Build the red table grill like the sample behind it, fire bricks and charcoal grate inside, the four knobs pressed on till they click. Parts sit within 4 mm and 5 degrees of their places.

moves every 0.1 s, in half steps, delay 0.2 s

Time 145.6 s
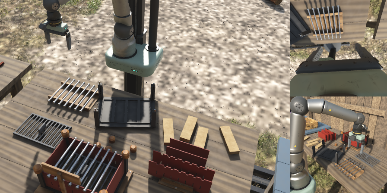C543 R398731579500600500407500537110e465652636

hold
R500494500
R500480500e500482500
R500464500e500464500
R500454500e500456500
R500452500e501458502
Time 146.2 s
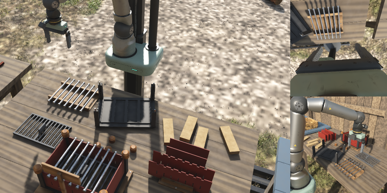C543 R398727579500600500407500537110e465651636

R500456500e501460502
R500464500e500460500
R500480500e499466496
R500494500
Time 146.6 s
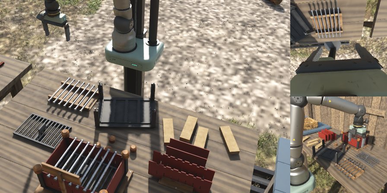C543 R398717579500600500407500537110e465641637

hold
hold
hold
hold
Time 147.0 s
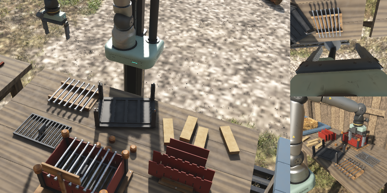C543 R398716579500600500407500537110e465637636

B500502500
B500508500
B500516500
B500524500
B500532500
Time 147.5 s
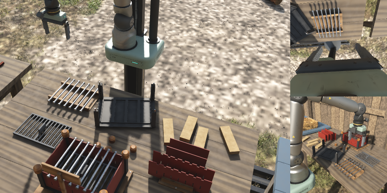C543 R398716579500600500407500537110e466637636

B500540500
B500547500
B500553500
B500558499
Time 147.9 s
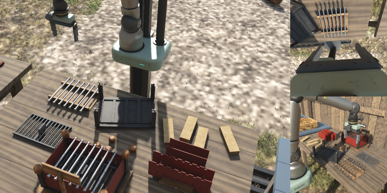C543 R411716574500600500407500537110e479637631

B500562499
B500565500
B500567500
B500569500
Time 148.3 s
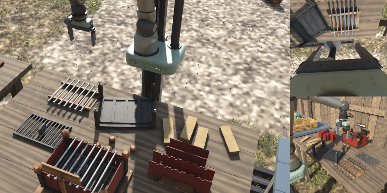C543 R434716565500600500407500537110e502637621

B500570500
B500569500
B500567499
B500565499
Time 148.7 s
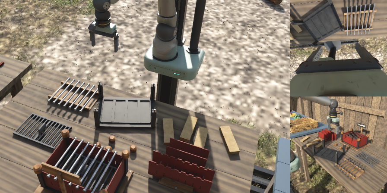C543 R463716553500600500407500537110e530637610

B499561500
B499557500
B500551500
B500545500
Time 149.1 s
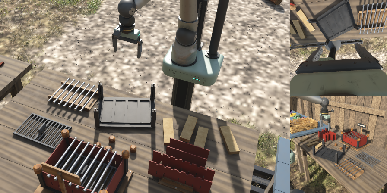C543 R489716543500600500407500537110e557637600

B500538500
B500531500
B500524500
B500515500
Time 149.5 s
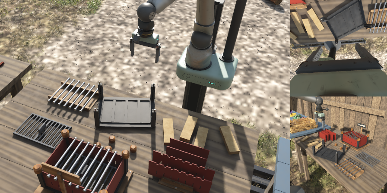C543 R508716535500600500407500537110e576637592

B500507500
hold
hold
hold
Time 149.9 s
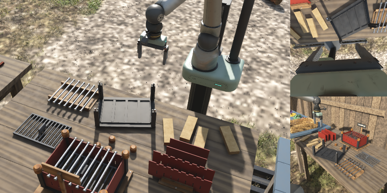C543 R515716533500600500407500537110e583637589

hold
hold
R513514494
R525532486
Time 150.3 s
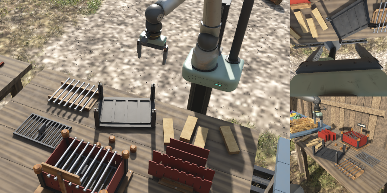C543 R515716533500600500407500537110e583637589

R538552475
R547568470500500500460
R555576468500500500460
R557580467500500500464
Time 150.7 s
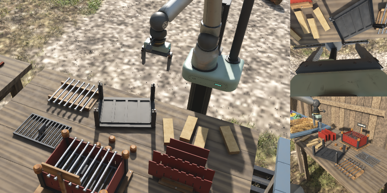C543 R521724529500600500407500537109e583637589

R557580467
R555580468
R555580468
R555580468
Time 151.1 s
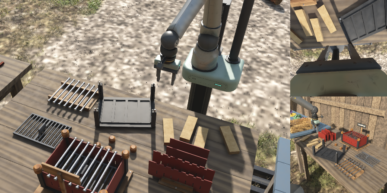C543 R533742522500600500407500537059e583638583

R555580468
R557580467
R556580465
R554580466
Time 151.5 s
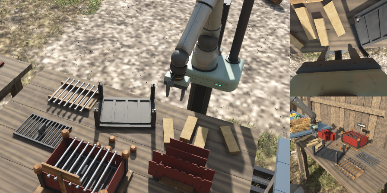C543 R546760515500600501407500537059e583641573

R555582468
R553578468
R546570473
R537560478
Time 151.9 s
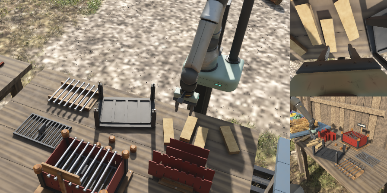C543 R558778507500600501407500537059e583647559

R527544485
R516528491
R507514496
R502504499
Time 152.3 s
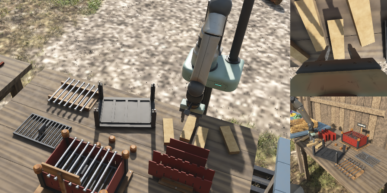C543 R565790503500600500407500537059e584654548

hold
hold
hold
hold
R500512500
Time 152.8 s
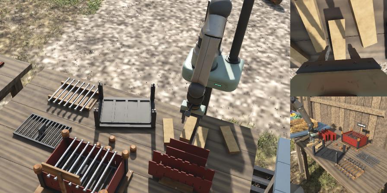C543 R565791503500600500407500537059e584655546

R497524499
R497530499
R500530500
R500524500
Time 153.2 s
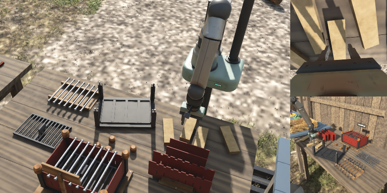C543 R565794502500600500407500537059e584657545

R500516500
R500508500
hold
hold
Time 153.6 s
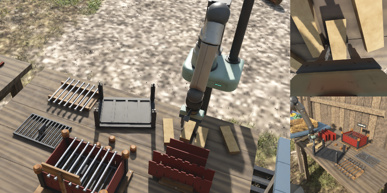C543 R565799502500600500407500537059e582660541

R500500500500500500460
R500500500500500500460
R500500500500500500490
R500500500500500500490
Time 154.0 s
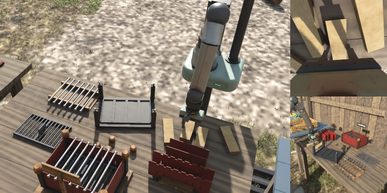C543 R565799502500600500407500537049e582660541

R500500500500500500490
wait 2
R500476500
R498450501
R488424502500498500500
R475408506
R455406510500496500500
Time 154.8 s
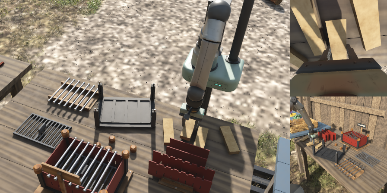C543 R565794502500600500407500537049e583657544

R436414516500494500500
R422428519500492500500
R412440522500490500500
R405452524500490500500
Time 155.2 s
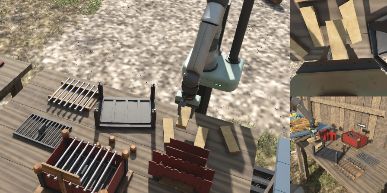C543 R556774505500600500406500534049e583648558

R401460526500490500500
R399466524500490500500
R399472524500490500500e469506502
R397478527501490502500
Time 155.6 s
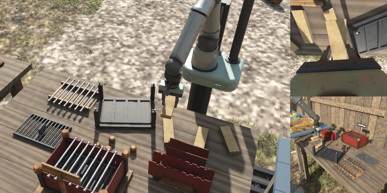C543 R535763510500600500404500527049e576645565

R397480527501490502500
R395482527500490500500
R395484525498490501500
R395488525498488501500
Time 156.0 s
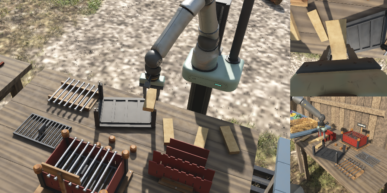C543 R513758516500600501402500519049e568648565

R395490527501488502500
R395496525501490502500
R395500525500490500500
R395510527500490500500
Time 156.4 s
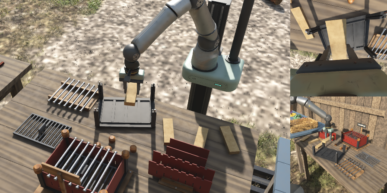C543 R489756522500600500401500510049e556653564

R403522525499490503500
R426540519499492503500
R449558512500496500500
R474578504500498500500
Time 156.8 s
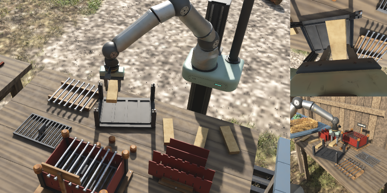C543 R467758527500600500400500503049e541662563

R494592500
R503586501
R503570501
R500548500
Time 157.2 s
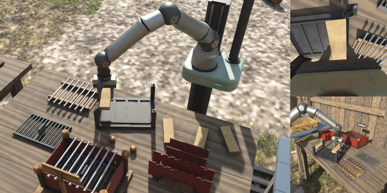C543 R460775529500600500400500500049e532672561

R502532499
R502522499
R502516499
hold
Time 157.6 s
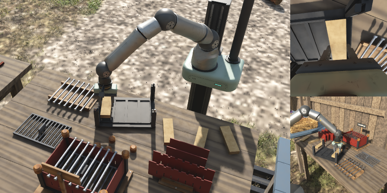C543 R460787529500600500400500500049e528678559

R500500500
hold
hold
R500506500
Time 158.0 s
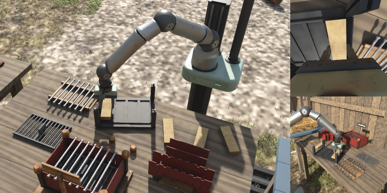C543 R460790529500600500400500500049e528679559

R500514500
R500516500
R500510500
R500508500
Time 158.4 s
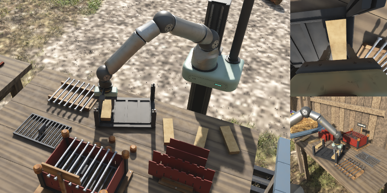C543 R460792529500600500400500500049e527680558

R500508500
R500506500
hold
hold
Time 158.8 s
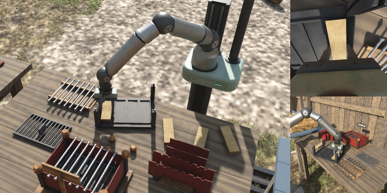C543 R460794529500600500400500500049e526681558

R500504500500500500510
R500504500500500500506
R500502500
hold
hold
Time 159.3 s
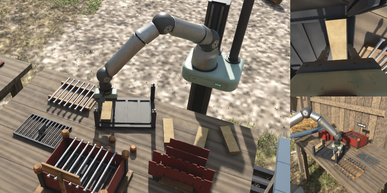C543 R460795529500600500400500500059e526682558

hold
R500478500
R502454499e519476500
R510430497
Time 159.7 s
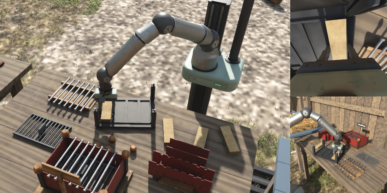C543 R460794529500600500400500500055e526682558

R520416491500502500500
R539414485500504500500
R562424476500504500500
R578440469500506500500
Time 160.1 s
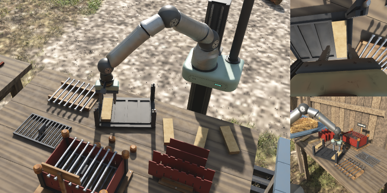C543 R463778528500600500400500501055e532673559

R588454467502506499512
R593468464502508499500
R597478462499508498500
R597484462499508498500
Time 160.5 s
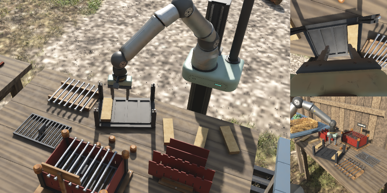C543 R481766521499600500400499506067e546661560

R599490462500508500500
R599496462500508500500
R599500462499506498500
R599502462501506497500
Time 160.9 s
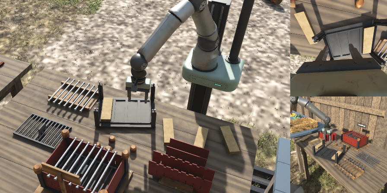C543 R503763512499600500401499512067e559654560

R598504460502508499500
R598506460500508500500
R599508462500508500500
R600510464500508500500
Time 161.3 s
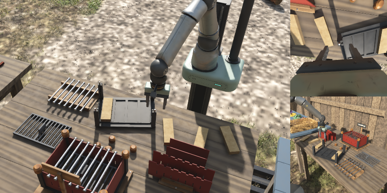C543 R524764504500600500402500518067e570650559

R599514462499508498500e545500483
R599516462499506498500
R597518461500506500500
R595526463500508500500
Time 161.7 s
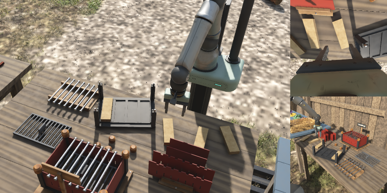C543 R546766496500600500403500524067e580649556

R593536464500508500500
R586550466500506500500
R574562470499506498500
R552568479
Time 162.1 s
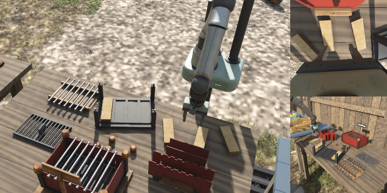C543 R567773488499600500404499529067e588652551

R532566488500502500500
R515552495
R506536498
R500518500
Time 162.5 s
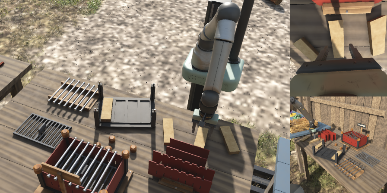C543 R577787484500600501405500531067e593659541

hold
hold
hold
hold
R500512500
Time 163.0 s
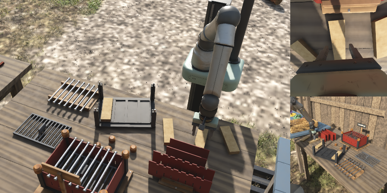C543 R577791483500600500405500531067e593662538

R500524500
R500530500
R500530500
R500524500
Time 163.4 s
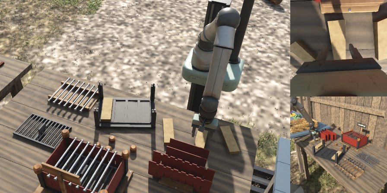C543 R577794483500600500405500531067e593663537

R500518500
hold
R500502500
R500500500498500501460
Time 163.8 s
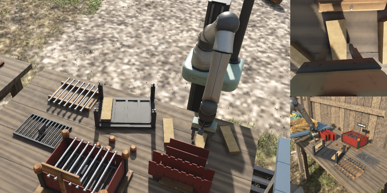C543 R578799483500600500405500531067e592666534

R500500500500500500460
R500500500500500500460
R500500500500500500490
R500500500500500500490
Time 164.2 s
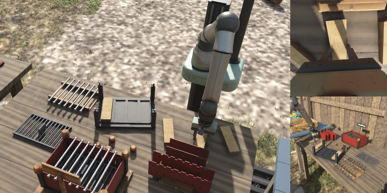C543 R578799483500600500405500532049e592666534

R500500500500500500490
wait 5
R500478500
R498452501
R489422506
R478404511500498500500
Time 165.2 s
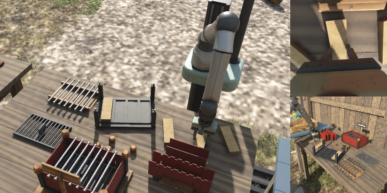C543 R578797483500600500405500532049e592665535

R463402516500496500500
R447410523500496500500
R430426531500494500500
R419438536500492500500
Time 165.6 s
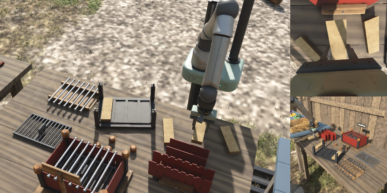C543 R573779486500600500405500530049e591655546

R414452538500492500500
R408462540500492500500
R405472543500492500500
R403480544500492500500
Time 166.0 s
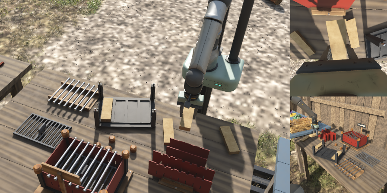C543 R556765493500600499403500525049e585648557

R403486544500490500500
R401492544500490500500
R401496544500492500500
R401498544501492502500e463510497
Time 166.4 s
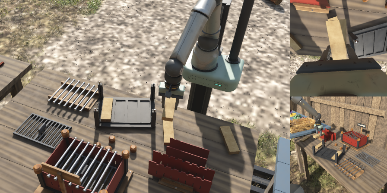C543 R535760503500600499402500518049e576647562

R401502544501490502500
R403508544500490500500
R401514544500492500500
R403522544501492502500
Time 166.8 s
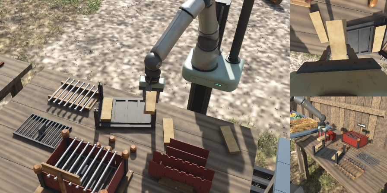C543 R513760513500600500401500511049e567649562

R408532540501492502500
R412542539500492500500
R423558535500492500500
R438570528498494501500
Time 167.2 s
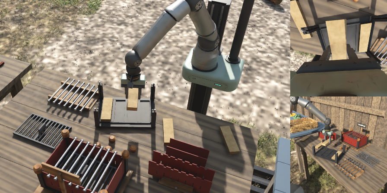C543 R492765522500600500400500504049e554655561

R459570517
R478562509501498502500
R492548502
R500532500
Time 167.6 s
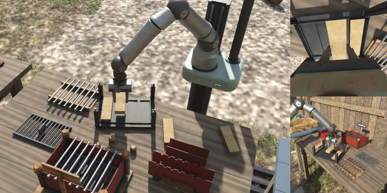C543 R478780528501600499400501500049e541665560

R501520502
R503516501
R500508500
R500500500
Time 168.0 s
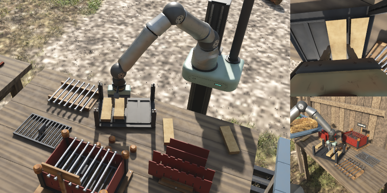C543 R477789529500600500400500499049e537669558

hold
hold
R499506498
R499514498
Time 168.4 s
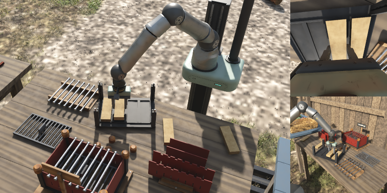C543 R477790529500600500400500499049e537670557

R500514500
R501512502
R500510500
R500508500
